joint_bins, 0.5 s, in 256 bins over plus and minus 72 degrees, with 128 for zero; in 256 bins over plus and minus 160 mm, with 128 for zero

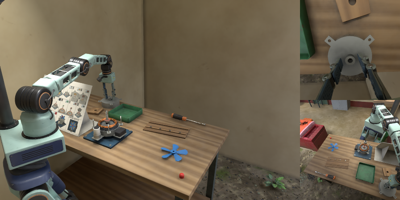R joints -39 77 8 26 -9 71 4, 590 479 69, 9 7 -99, -62 79 0, 46. Torso joints 392. Base. Camera -111 -1040 742, 52 76 -39, 82 -57 0

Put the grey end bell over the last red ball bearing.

128 128 128 129 128 127 128 85 128 128 128 128
